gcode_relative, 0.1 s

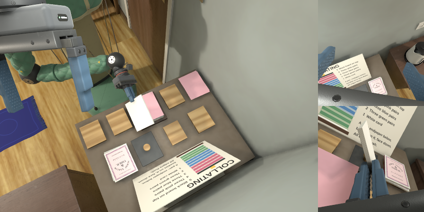R 571 -28 967, 94 -24 -25, -2 -76 66, 5. L 760 -241 1591, 62 -38 -69, -67 -71 -21, 110. Base. Camera 946 -195 1859, -28 25 -93, 64 77 2

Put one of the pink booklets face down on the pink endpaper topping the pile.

T1 G91 G1 X-6.1 Y13.6 Z-6.5 A-8.9 B2.3 C2.0 S0.0
